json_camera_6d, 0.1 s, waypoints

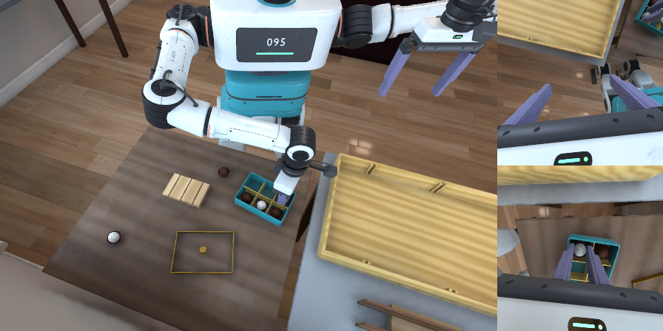R 107 94 776, -3 55 84, -48 73 -49, 26. L 404 -189 645, -2 55 84, -100 2 -4, 128. Base. Camera 735, 2 -55 -84
{"right": {"position": [0.107, 0.094, 0.776], "rotation": [0.877, 0.413, -0.245, -0.480, 0.727, -0.491], "gripper": 0.026}, "left": {"position": [0.404, -0.189, 0.645], "rotation": [0.042, 0.836, -0.547, -0.999, 0.022, -0.044], "gripper": 0.128}, "base": [0.000, 0.000, 0.000]}

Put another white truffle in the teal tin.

{"right": {"position": [0.107, 0.094, 0.775], "rotation": [0.877, 0.413, -0.245, -0.480, 0.729, -0.488], "gripper": 0.029}, "left": {"position": [0.403, -0.189, 0.645], "rotation": [0.042, 0.836, -0.547, -0.999, 0.022, -0.044], "gripper": 0.128}, "base": [-0.001, 0.000, 0.000]}
